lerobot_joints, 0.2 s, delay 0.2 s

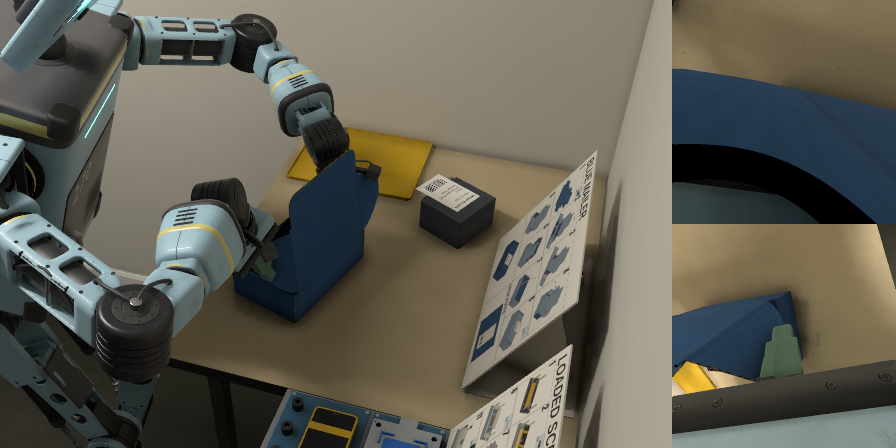R joints 100 40 -93 125 -116 73 -60, 420 -92 144, 28 23 -93, -47 -82 -34, 0. L joints 95 33 -96 91 69 -62 32, 558 134 61, 27 -16 -95, -52 -86 0, 9. Torso joints 464. Base. Camera 628 -1142 1131, -6 77 -64, 100 8 0
{"right_j1.pos": 99.8, "right_j2.pos": 40.0, "right_j3.pos": -92.6, "right_j4.pos": 125.5, "right_j5.pos": -116.4, "right_j6.pos": 73.0, "right_j7.pos": -60.3, "right_grip.pos": 0, "left_j1.pos": 95.5, "left_j2.pos": 33.4, "left_j3.pos": -95.6, "left_j4.pos": 91.0, "left_j5.pos": 68.6, "left_j6.pos": -61.6, "left_j7.pos": 32.0, "left_grip.pos": 8, "t1.pos": 464.4, "forward.pos": 0.0, "left.pos": 0.0, "turn_left.pos": 0.0}

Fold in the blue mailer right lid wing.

{"right_j1.pos": 102.4, "right_j2.pos": 21.7, "right_j3.pos": -95.9, "right_j4.pos": 119.3, "right_j5.pos": -123.1, "right_j6.pos": 87.0, "right_j7.pos": -49.1, "right_grip.pos": 0, "left_j1.pos": 94.7, "left_j2.pos": 33.0, "left_j3.pos": -95.9, "left_j4.pos": 90.2, "left_j5.pos": 68.0, "left_j6.pos": -60.7, "left_j7.pos": 32.0, "left_grip.pos": 0, "t1.pos": 463.5, "forward.pos": -0.1, "left.pos": -0.1, "turn_left.pos": 0.0}
